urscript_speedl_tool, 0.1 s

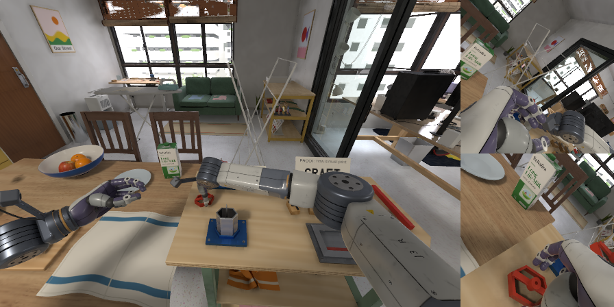R -104 500 481, 0 100 0, -32 0 95, 63, tips 15 8 124, 24 85 126, 7 86 126, -10 40 66, -21 39 59. L -241 317 320, 99 0 11, 11 0 -99, 18, tips 15 -31 125, 24 -63 125, 6 -64 125, -10 -40 66, -22 -40 59. Camera 1369, 0 53 85, 100 0 0

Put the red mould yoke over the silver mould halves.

speedl(in_tool([0.001, 0.002, 0.033, 0.00, 0.00, 0.00]), a=5) # right
rq_move(88) # right
set_thumb([0.000, 0.000, 0.000]) # right
set_index([0.000, 0.000, 0.000]) # right
set_middle([0.000, 0.000, 0.000]) # right
set_ring([0.000, 0.000, 0.000]) # right
set_little([0.000, 0.000, 0.000]) # right
speedl(in_tool([0.000, 0.000, 0.000, 0.00, 0.00, 0.00]), a=5) # left
rq_move(208) # left
set_thumb([0.000, 0.000, 0.000]) # left
set_index([0.000, 0.000, 0.000]) # left
set_middle([0.000, 0.000, 0.000]) # left
set_ring([0.000, 0.000, 0.000]) # left
set_little([0.000, 0.000, 0.000]) # left
